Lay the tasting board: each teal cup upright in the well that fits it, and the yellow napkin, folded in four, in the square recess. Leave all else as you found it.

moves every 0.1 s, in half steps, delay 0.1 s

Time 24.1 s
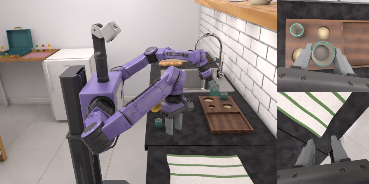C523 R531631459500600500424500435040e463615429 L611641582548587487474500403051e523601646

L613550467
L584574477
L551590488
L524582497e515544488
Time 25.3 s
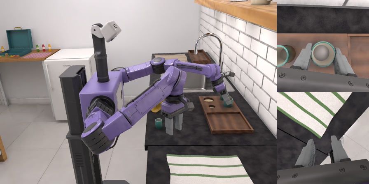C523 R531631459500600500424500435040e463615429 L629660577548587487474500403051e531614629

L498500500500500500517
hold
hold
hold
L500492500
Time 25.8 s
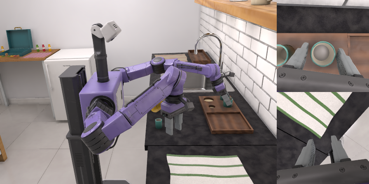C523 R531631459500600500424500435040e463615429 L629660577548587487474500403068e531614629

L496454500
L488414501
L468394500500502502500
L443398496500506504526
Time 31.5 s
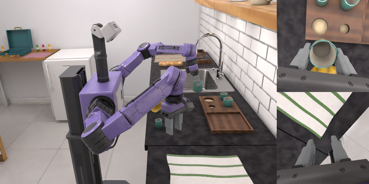C523 R532631459500600500424500435040e463615429 L591639603529595495485499401058e512596661

hold
hold
hold
L536510494e520512480
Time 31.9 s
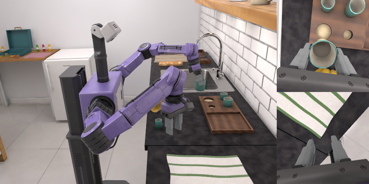C523 R531631459500600500424500435040e463615429 L593639605530595496487500401058e513597660

L567520491e541522455
L585538487
L579556487
L553574492
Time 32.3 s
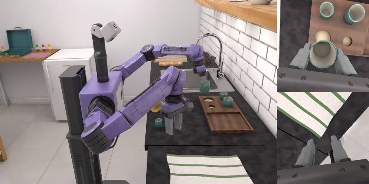C523 R531631459500600500424500435040e463615429 L602642603529595496487500401058e517599656

L530584497
L512574499
L504556500
L500542500
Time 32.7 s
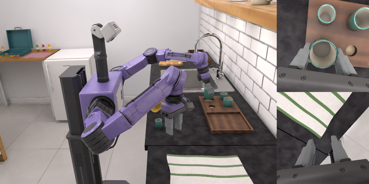C523 R531631459500600500424500435040e463615429 L607654603530595496487500401058e521604652

L500532500
L498522500
hold
hold
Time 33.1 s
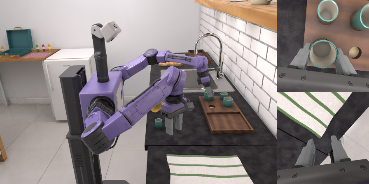C523 R531631459500600500424500435040e463615429 L607659603530595496487500401058e522605653

hold
L500500500
hold
L500500500500500500518
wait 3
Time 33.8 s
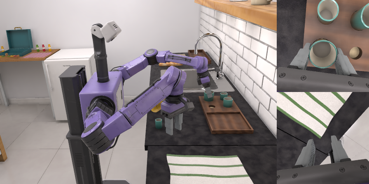C523 R532631459500600500424500435040e463615429 L607659603530595496487500401058e522606653

hold
hold
L500492500
L498456500
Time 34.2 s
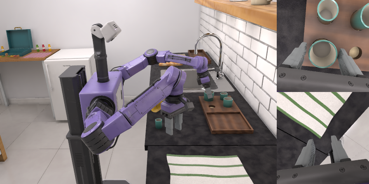C523 R531631459500600500424500435040e463615429 L607659602530595496487500401076e522606653

L492416499e491474495
L479396488500504500500
L461400474500510502500
L436434451502518502500
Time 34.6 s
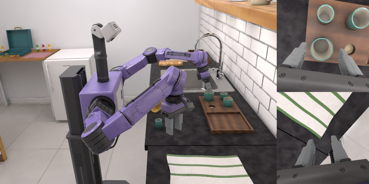C523 R532631459500600500424500435040e463615429 L606648602530595495486500401076e521603653

L414466431502524504500
L394492415502530504500
L385506408503532506500e487484509
L379512403503534506500e490486503
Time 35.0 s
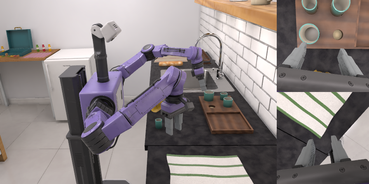C523 R531632459500600500424500435040e463615429 L594642592528596493475501403076e518598653

L378514401503534506500e495488494
L378516401503534506500e498486486
L376516401503534506500e502486480
L376516401503534508500
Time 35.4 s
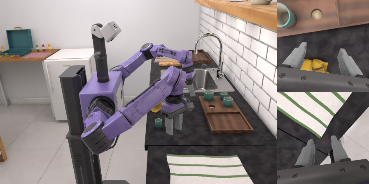C523 R531631459500600500424500435040e463615429 L576644577525596490459501409076e516596653

L376516401503534508500
L378514401503534506500
L378516401503536506500
L376516401503536506500
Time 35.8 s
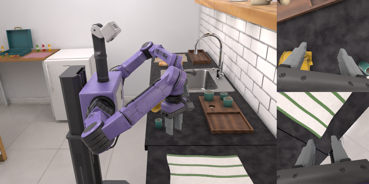C523 R531631459500600500424500435040e463615429 L558647563520597488443501418076e517593649

L377516403503534506500e513486436
L379514403503534506500
L379516403503534506500
L379516403503534506500
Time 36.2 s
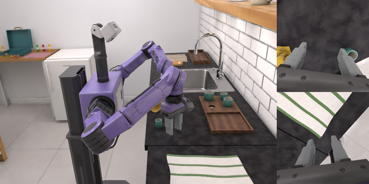C523 R531631459500600500424500435040e463615429 L540649548515598487430501429076e519590640

L383516408503534506500
L412510431
hold
L478502484
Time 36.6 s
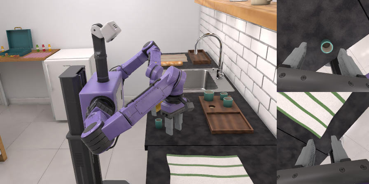C523 R531632459500600500424500435040e463615429 L524651535511598486419500441076e520588627

L494500497
hold
hold
L500528498500502500482
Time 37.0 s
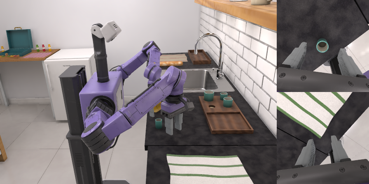C523 R532631459500600500424500435040e463615429 L522651534510598486419500442076e519587625

L500554500e518526496
L500576500
L500580500
L500564500
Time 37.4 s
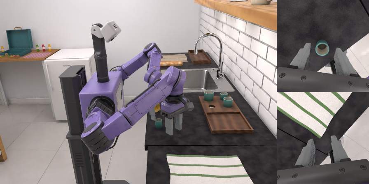C523 R531631459500600500424500435040e463615429 L522658534510599486418500443058e521590625

L498546500
hold
hold
hold
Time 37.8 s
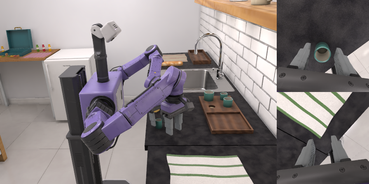C523 R531631459500600500424500435040e463615429 L522665534510598486418500443058e523593623

L500502500500500500460
L500502500500500500460
L500500500500500500460
L500500502500500500490
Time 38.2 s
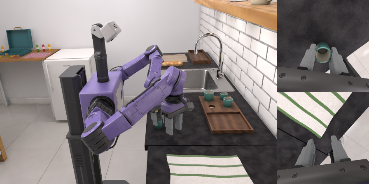C523 R531631459500600500424500435040e463615429 L522666534510598486418500443035e523593623

L500492502500500500490
L500454502500500500490
L502408502500498500500e479468512
L513380509500496500500
L530380519500492500500
